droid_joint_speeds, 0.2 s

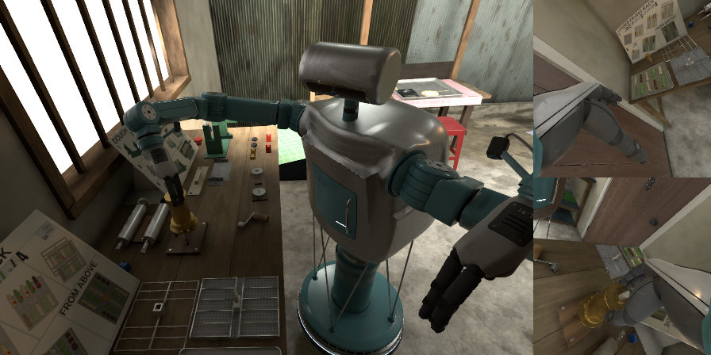R joints 114 36 -85 71 124 -82 -55, 582 -160 177, 0 -1 -100, -3 100 -1, 53, tips 15 13 124, 21 82 126, 4 81 125. L joints -62 82 135 120 105 -108 25, 328 441 306, 0 0 -100, -100 0 0, 96, tips 15 12 123, 21 -106 124, 4 -106 125. Torso joints 186. Base. Camera 631 523 642, -36 -74 -56, -88 47 -6

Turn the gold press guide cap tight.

[0.27, 0.50, -0.32, 1.07, -0.75, 1.02, 2.16, 0.61, 0.001, 0.017, -0.003, 0.002, -0.021, -0.004, 0.000, -0.013, -0.002, 0.00, 0.00, 0.00, -0.01, 0.00, 0.00, 0.00, 0.00, 0.000, 0.000, 0.000, 0.000, 0.000, 0.000, 0.000, 0.000, 0.000, -0.001, 0.000, 0.000, 0.00]
